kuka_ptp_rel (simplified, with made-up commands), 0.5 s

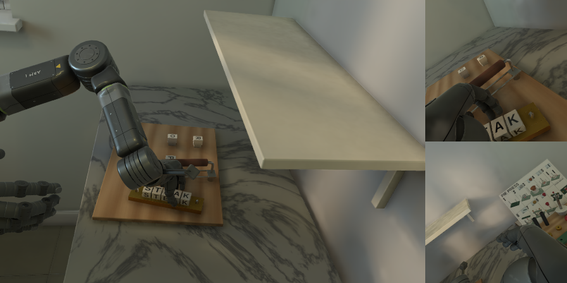R joints 121 61 -45 143 -101 90 -36, 371 -138 349, 52 78 -34, 83 -56 -2, 96, tips 15 -12 123, 21 106 124, 4 106 125, -13 107 122, -28 104 102. L joints 123 16 -118 90 80 -102 150, 580 162 45, 24 8 -97, -16 -98 -12, 39, tips 15 -20 124, 24 -74 125, 7 -74 126, -10 -41 64, -22 -39 58. Torso joints 175. Base. Camera 578 -512 691, 9 82 -57, 99 -2 13

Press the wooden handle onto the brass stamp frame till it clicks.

R: PTP_REL {A1 -0.40, A2 0.15, A3 -0.18, A4 0.26, A5 -0.30, A6 -0.24, A7 0.10}
L: PTP_REL {A1 2.82, A2 0.92, A3 1.04, A4 -1.96, A5 2.73, A6 -1.90, A7 -3.43}
L: GRIP(38.4)
L: SET_ring({ring_x 0.0, ring_y 1.2, ring_z 1.6})
L: SET_little({little_x 0.0, little_y -1.1, little_z -0.4})
SET_torso({t1 1.7})
